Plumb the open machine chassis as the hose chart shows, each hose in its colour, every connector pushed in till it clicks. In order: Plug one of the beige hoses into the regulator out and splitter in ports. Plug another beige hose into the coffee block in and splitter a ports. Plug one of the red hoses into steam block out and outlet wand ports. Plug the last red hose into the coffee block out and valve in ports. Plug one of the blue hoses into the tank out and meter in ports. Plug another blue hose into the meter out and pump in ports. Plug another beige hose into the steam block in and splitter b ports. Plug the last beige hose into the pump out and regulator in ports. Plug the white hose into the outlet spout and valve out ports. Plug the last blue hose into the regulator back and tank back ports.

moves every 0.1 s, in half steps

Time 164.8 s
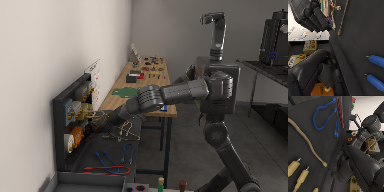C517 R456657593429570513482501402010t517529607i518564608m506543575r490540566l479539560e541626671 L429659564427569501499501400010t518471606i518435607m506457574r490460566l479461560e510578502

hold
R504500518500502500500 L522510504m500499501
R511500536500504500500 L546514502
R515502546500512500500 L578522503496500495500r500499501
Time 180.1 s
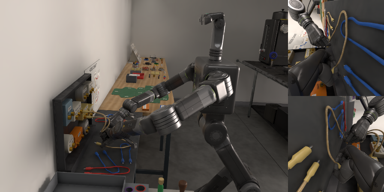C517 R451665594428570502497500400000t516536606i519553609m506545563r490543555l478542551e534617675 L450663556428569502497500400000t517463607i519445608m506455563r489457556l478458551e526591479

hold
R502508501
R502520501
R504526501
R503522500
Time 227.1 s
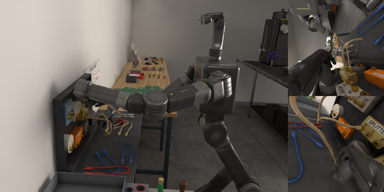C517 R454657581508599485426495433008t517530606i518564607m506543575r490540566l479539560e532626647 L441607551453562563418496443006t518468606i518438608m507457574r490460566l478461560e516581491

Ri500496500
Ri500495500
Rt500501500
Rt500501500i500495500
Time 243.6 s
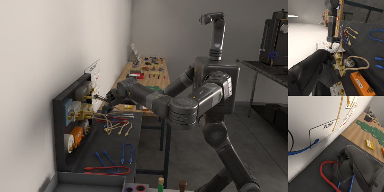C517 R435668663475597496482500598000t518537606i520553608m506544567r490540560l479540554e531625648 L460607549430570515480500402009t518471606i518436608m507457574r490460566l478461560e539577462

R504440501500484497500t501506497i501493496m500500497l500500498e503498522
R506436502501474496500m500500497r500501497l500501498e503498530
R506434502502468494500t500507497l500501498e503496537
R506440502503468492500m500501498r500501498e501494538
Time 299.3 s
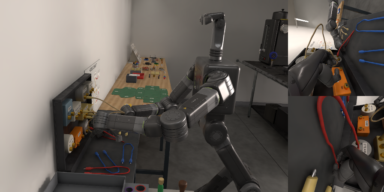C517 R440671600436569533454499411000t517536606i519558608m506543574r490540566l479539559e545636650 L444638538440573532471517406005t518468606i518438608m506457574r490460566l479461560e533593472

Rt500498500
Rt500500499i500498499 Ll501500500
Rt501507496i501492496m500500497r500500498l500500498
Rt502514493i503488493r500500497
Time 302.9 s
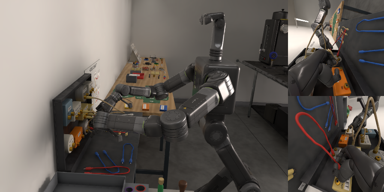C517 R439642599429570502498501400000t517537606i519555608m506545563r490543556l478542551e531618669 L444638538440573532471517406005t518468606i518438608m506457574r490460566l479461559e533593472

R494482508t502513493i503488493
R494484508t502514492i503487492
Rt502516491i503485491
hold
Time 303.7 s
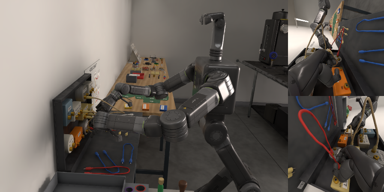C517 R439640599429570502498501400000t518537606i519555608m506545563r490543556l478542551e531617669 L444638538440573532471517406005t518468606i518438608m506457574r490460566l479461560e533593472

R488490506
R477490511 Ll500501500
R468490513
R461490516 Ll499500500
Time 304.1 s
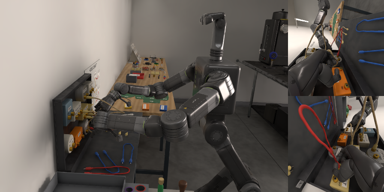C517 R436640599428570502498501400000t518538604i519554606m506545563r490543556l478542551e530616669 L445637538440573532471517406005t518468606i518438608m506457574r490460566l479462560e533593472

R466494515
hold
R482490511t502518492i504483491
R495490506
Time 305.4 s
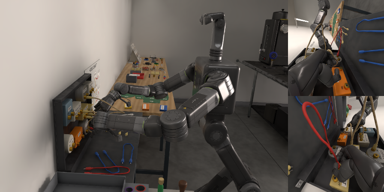C517 R436640600428569502497501400000t519537604i519557606m507544568r490541560l478540554e530616669 L444638538440573532471517406005t518468606i518438608m506457574r490460566l479461560e533593472

Rt499488503i498512502m500499508r500499504l500499504
Ri498511502m500500505r500500502
Rt499496500i499503500r500500502l500500502
Rr500500502 Ll500500501
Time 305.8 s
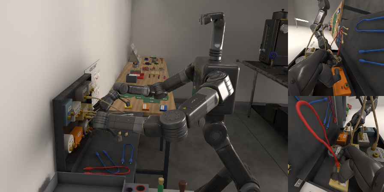C517 R435640600427569502497500400014t517527606i517568608m507543574r490541563l478540557e530616669 L444638538440573532471517406005t518468606i518438608m506457574r490460566l479460559e533593472

R509494502t500501500i500498500r500500502l501500502 L506496502
R520482500r500500502 L519498501l500501501
R538470499r500499501 L537500500e519490477
R563472499r500499501l500499501 L559500501496496502500
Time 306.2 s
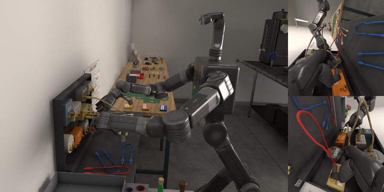C517 R440636599427569502497500400012t517528607i517567608m507543574r490541565l479540559e531616671 L449638538440573532471517406005t518468606i518438608m506457574r490460566l479461560e536593469

R586484499 L574500500495490504500
R597496500 L582502501492486504500
R600504499 L584504500491482506500
R600510499e553530526 L584504500488482506500
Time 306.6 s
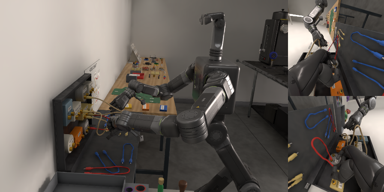C517 R460636599427569502497500400012t517528607i517567608m507543574r490540566l478539560e540621678 L465639537434572520481510402005t518468606i518438608m506457574r490460566l479461560e547587459

R593510499e552528521 L580502500488482506500e539444467
R583508499498500499500e546522519 L572500501491484506500e531450475
R572506501e540516517 L563500502495486504500e533478482
R567508500e539514514 L558502503493488502500e539510484
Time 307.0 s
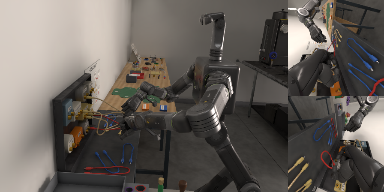C517 R477638599427569502497500400012t517528607i517567608m507543574r490540566l478539560e550626682 L479640537430571509491504400005t518468606i518438608m506457574r490460566l479461560e555579453

R576510499501498498500e544514515 L562504501493488502500e548522486
R587512497 L568502498493488502500
R581510498 L561500498496492502500
R567506500 L548498499
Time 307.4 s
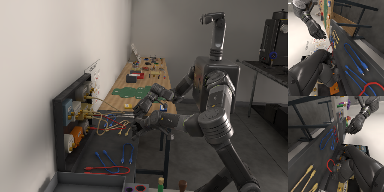C517 R493640598428569502498500400012t517528607i517567608m507543574r490540566l478539560e560629685 L492640536428570501498500400005t518468606i518438608m506457574r490460566l479461560e564582450

R539504501 L529500501
R513504502498500499500
R499502502 L499500502
hold
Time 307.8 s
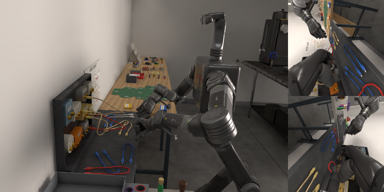C517 R496640598428569501498500400012t517528607i517567608m507543574r490540566l478539560e564630687 L495640537428570501498500400005t518468606i518438608m506457574r490460566l479461560e567582450

hold
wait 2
R497500500
L498500503
hold
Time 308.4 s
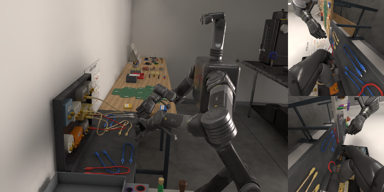C517 R496640598428569501498500400012t517528607i517567608m507543574r490540566l478539560e563630686 L495640537428570501498500400005t518468606i518438608m506457574r490460566l479461560e567582450

hold
hold
B501502503
B505510515
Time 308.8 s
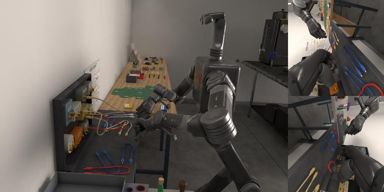C517 R496640598428569501498500400012t517528607i517567608m507543574r490540566l478539560e563630686 L494640537428570501498500400005t518468606i518438608m506457574r490460566l479461560e567582449

B512522532
B517532548
B520539557
B520540558
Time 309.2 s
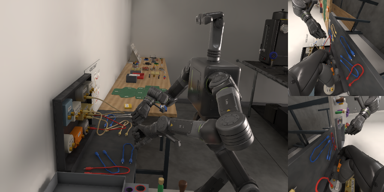C517 R488641572428569491511499401012t517528607i517567608m507543574r490540566l478539560e543630668 L495641511429570491512499401005t518468606i518438608m506457574r490460566l479461560e578582435

B518536552
B514527540
B507514522
hold
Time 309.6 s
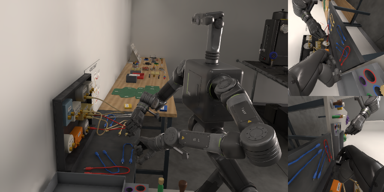C517 R484641546430570483523500403012t517528607i517567608m507543574r490540566l478539560e527630650 L498641486431570484524500403005t518468606i518438608m506457574r490460566l479461560e590582422

hold
R501498506
hold
hold
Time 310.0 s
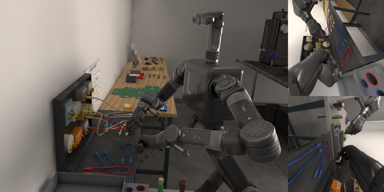C517 R485640549430569483523499403012t517528607i517567608m507543574r490540566l478539560e527630651 L499640489430570483523500403005t518468606i518438608m506457574r490460566l479461560e590582422

hold
hold
hold
hold
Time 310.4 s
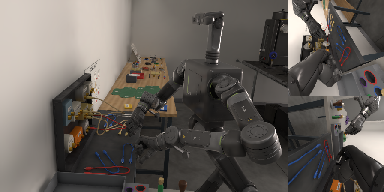C517 R484641548430569483523500403012t517528607i517567608m507543574r490540566l478539560e527630650 L499641488430570483523500403005t518468606i518438608m506457574r490460566l479461560e590582422

R486508485t500501499i500498499 L486500502t500503500i500498500
R473520463t500505498i501494498m500500498r500500498l501500498 L469504502
R457532441500502500500t500501499i500498499m499500500r499500500l501500500 L452508501500502500500
R445536430500504500500t501505498i501495498m500500498r500500499l500501499 L443510500500506500500
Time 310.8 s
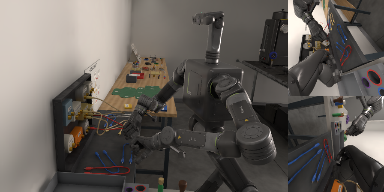C517 R480644541430569483523500403007t517531605i518563607m506543573r490540565l479539559e525632643 L493641488430570483523500403009t518471606i518436608m506457574r490460566l479461560e586584423

R440538423500504500500t500499501i500502501m500500501r500500501l500500501 L434512501500508500500
R436534422500504500500 L428512504500510500500
R429528425500506500500 L426512505500512500500
R424522428499506502500 L428512504500510500500
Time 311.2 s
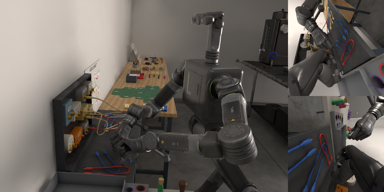C517 R466652525430570487519500402009t517530606i518565607m506543574r490540566l479539560e519634625 L479644488430570488516500401009t518471606i518436608m506457575r490460566l479461560e573584425

R418518436499504502500 L432510502499508502500
R419516445499504502500 L439508502499506502500
R436524462 L452506504e454490515
R461532479 L465504504500502500500
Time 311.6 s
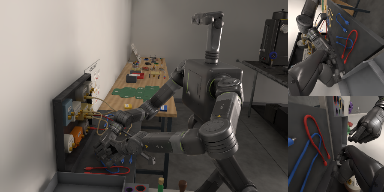C517 R451657513429569489516501401009t517530606i518565608m506543574r490540566l479539560e512631612 L466647488429570491512500401009t518471606i518436608m506457575r490460566l479461560e560583428

R480522493 L480500503
hold
hold
hold
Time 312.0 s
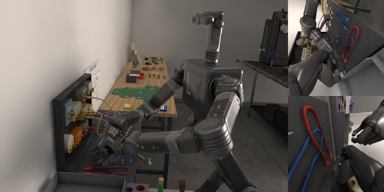C517 R448660512429569488516500401009t517530606i518565608m506543574r490540566l479539560e511630610 L463647489429570492511500401009t518471606i518436608m506457575r490460566l479461560e558582429

hold
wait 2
L502498504
hold
hold
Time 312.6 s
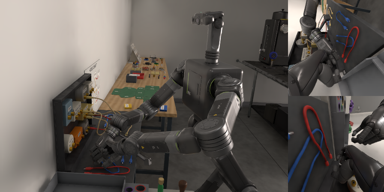C517 R448660512429569488516500401009t517530606i518565608m506543574r490540566l479539560e511630610 L463647489429570492511500401009t518471606i518436608m506457575r490460566l479461560e558582429

L503496502
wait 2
R497518500498498499500
R491538498498496499500
R493546500500494500500 L500498503
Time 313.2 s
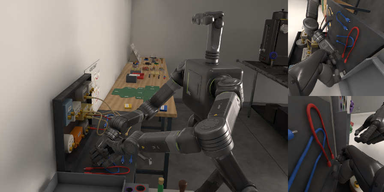C517 R447664511429570487518500402009t517530606i518565608m506543574r490540566l479539560e511630610 L463647489429570492511500401009t518471606i518436608m506457575r490460566l479461560e558582429

R497538500500492500500
R499530502
R500522503500496500500
R502516501
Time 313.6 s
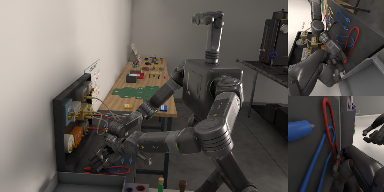C517 R446671511430569484522500402009t517530606i518565607m506543574r490540566l479539560e511630609 L463647489429570492511500401009t518471606i518436608m506457575r490460566l479461560e558582429

R502514504
hold
hold
R500510503t501499501
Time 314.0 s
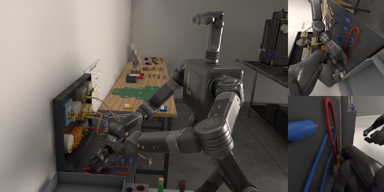C517 R447671511430569483522499402009t517530606i518565607m506543574r490540566l479539560e511630609 L463647489429570492511500401009t518471606i518436608m506457575r490460566l479461560e558582429

Ri500499501
hold
hold
Rt501505500i501495500
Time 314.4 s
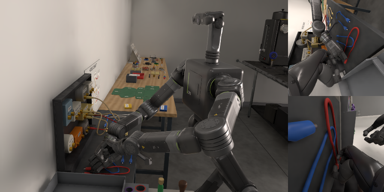C517 R447671511430569483522499402009t517529606i518564608m506543574r490540566l479539560e511630609 L464647489429570492511500401009t518471606i518436608m506457575r490460566l479461560e558582429

hold
Ri501495500
Ri501495500
Ri500495500
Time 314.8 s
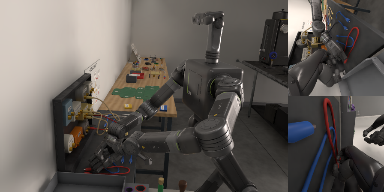C517 R447671510430569483522498403003t517534606i518561608m506543574r490540566l479539560e511630609 L464647489429570492511500401009t518471606i518436608m506457575r490460566l479461560e558582429

Rt500502500i501494499
Rt500502500
Rt500503500i501494499
hold
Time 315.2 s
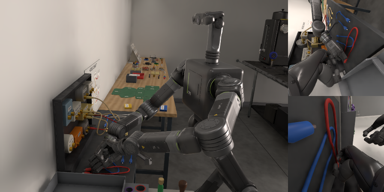C517 R447671510430569483522498403000t517536606i518558608m506543574r490540566l479539560e511630609 L463647489429570492511500401009t518471606i518436608m506457575r490460566l479461560e558582429

Rt500499499i500498499
Rt501506496i501493496m500500498r500500498l500501498
Rt502512493i503488493m500500497r500500497l501500497
R500502513503502500500t502514492i503486492m500500497r500500497l501500497
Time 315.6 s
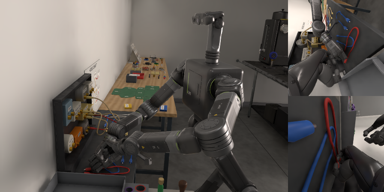C517 R447671510430569483522499402000t517538605i519556606m506543572r490540564l479539558e511630609 L463647489429570492511500401009t518471606i518436608m506457575r490460566l479461560e558582429

R503482522503506500500m500500497r500500497l501500497
R503468532501512498500t502512493m500500497r500500497
R503468540500522500500t501509496i502490496m500500497r500500497l500500498
R505482544502530501500t501504498i501495498m500500497r500500497l500500498 L498498509
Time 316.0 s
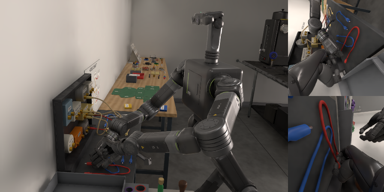C517 R447667516430570490514500401000t518538605i520555607m506543568r490540560l479539555e513632612 L463647489429570492511500401009t518471606i518436608m506457575r490460566l479461560e558582429

R505488544502534501500t501506498i501493497m500500497l500501498 L486498522
R503490542500536500500t501508497i500491496m500500497r500501498l500501498 L471502539500496500500
R502494544500536500500t501510495i501490494m500500497r500501498 L455504554500490500500
R502496544502534501500t502512494i502488493m500501498l500501499 L448510561500486500500
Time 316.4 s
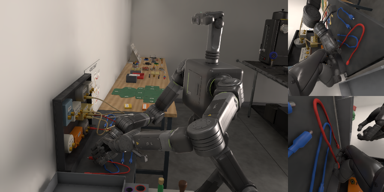C517 R447666525429570508489500401000t517537605i519555608m507543564r490540558l479540552e522638612 L458648495429570490514500401009t518471606i518436608m506457575r490460566l479461560e552585433

R504498548502534501500t502510495i502490494r500501499l500501499e530518497 L446514562502484501500
R506498549500530500500t501506498i501493497m500501499l500501499e517510510 L452518554502486501500
R506496549500520500500m500501499r499501499 L464522538499490502500
R503498540502510501500r499501499 L478520523
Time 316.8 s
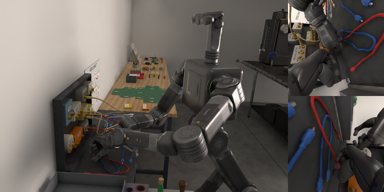C517 R448665536432570522470500405000t517537606i519555608m507545563r490541557l478542551e527641614 L447652506430570483523500403009t518471606i518436608m506457575r490460566l479461560e543597443

R502498521t501507497r500501499
R502498507
hold
hold
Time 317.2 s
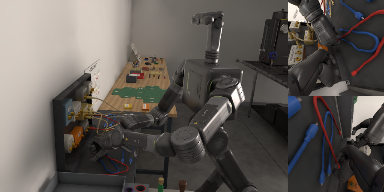C517 R448665538432570524468501405000t517537606i519555608m507545562r490542556l478542551e528641616 L446653507430569483524500403009t518471606i518436608m506457575r490460566l479461560e542598444

hold
hold
R504498508 L503492500500496500500
R506498515 L505486496500490500500
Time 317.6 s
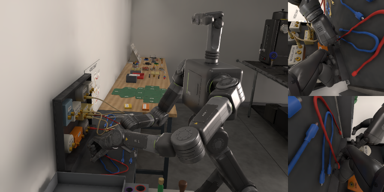C517 R448665539432570524468501405000t517537606i519555608m506545562r490542556l478542551e528641616 L446653507430569482525500403009t518471606i518436608m506457575r490460566l479461560e543599444

R508498523 L505486494500486500500
R508496526 L502492491500484500500
R509498524 L500502493500484500500
R507498520 L498510496500486500500
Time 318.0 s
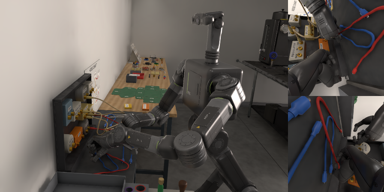C517 R450665543432570524468501405000t517537606i519555608m507545562r490542556l478542551e529641620 L447652504433570475535500406009t518471606i518436608m506457575r490460566l479461560e545603445

R506498512 L498508499
hold
hold
hold
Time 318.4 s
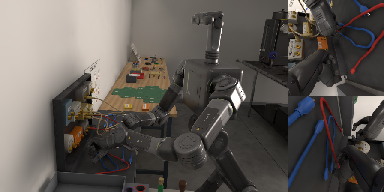C517 R450665545432570524468501405000t517537606i519555608m507545562r490542556l478542551e530642622 L446653504434570473538500407009t518471606i518436608m506457575r490460566l479461560e545605446

hold
hold
R502496501
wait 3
L506526492500498500500
L509552484500494500500
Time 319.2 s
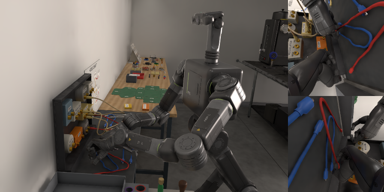C517 R450665545432570524468501405000t517537606i519555608m507545562r490542556l478542551e530642622 L447657503434570472539500408009t518471606i518436608m506457575r490460566l479461560e546606446

L510568480500492500500
L508564483499490502500
L506554492
L504540498499496502500
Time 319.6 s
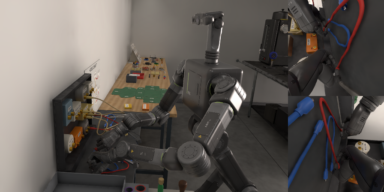C517 R450665545432570524468501405000t517537606i519555608m507545562r490542556l478542551e530642622 L448670500435570469544500410009t518471606i518436608m506457575r490460566l479461560e550614449

L500524500
L502516501
hold
L504512501i500498501
hold
Li499498501
